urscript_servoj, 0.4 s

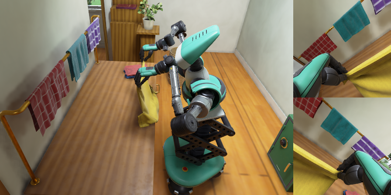R joints 1 125 66 138 87 -80 84, 429 -134 1103, 37 -3 -93, 92 -8 37, 0, tips 14 38 125, 23 50 126, 2 48 126, -13 47 121, -28 49 109. L joints 110 60 -46 136 71 -99 61, 453 159 1103, 36 -3 -93, -93 8 -36, 0, tips 14 -39 125, 24 -50 126, 4 -51 126, -12 -47 122, -27 -48 109. Torso joints 136. Base. Camera 457 1162 1737, -4 -81 -59, -100 3 2
servoj([0.0111, 2.1860, 1.1492, 2.4011, 1.5268, -1.3944, 1.4614]) # right
rq_move(255) # right
set_thumb([0.014, 0.038, 0.125]) # right
set_index([0.023, 0.050, 0.126]) # right
set_middle([0.002, 0.048, 0.126]) # right
set_ring([-0.013, 0.047, 0.121]) # right
set_little([-0.028, 0.049, 0.109]) # right
servoj([1.9138, 1.0490, -0.8031, 2.3675, 1.2370, -1.7272, 1.0626]) # left
rq_move(255) # left
set_thumb([0.014, -0.039, 0.125]) # left
set_index([0.024, -0.050, 0.126]) # left
set_middle([0.004, -0.051, 0.126]) # left
set_ring([-0.012, -0.047, 0.122]) # left
set_little([-0.027, -0.048, 0.109]) # left
set_torso([0.136])
set_base([0.000, 0.000, 0.0000])

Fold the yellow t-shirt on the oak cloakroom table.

servoj([-0.0831, 2.2030, 1.0478, 2.3609, 1.3906, -1.3060, 1.4668]) # right
set_thumb([0.019, 0.069, 0.110]) # right
set_index([0.018, 0.031, 0.117]) # right
set_middle([0.005, 0.039, 0.120]) # right
set_ring([-0.012, 0.047, 0.122]) # right
servoj([1.8269, 1.0145, -0.8863, 2.3043, 1.1048, -1.6443, 1.0332]) # left
set_thumb([0.019, -0.073, 0.110]) # left
set_index([0.019, -0.033, 0.118]) # left
set_middle([0.005, -0.041, 0.121]) # left
set_ring([-0.012, -0.048, 0.122]) # left
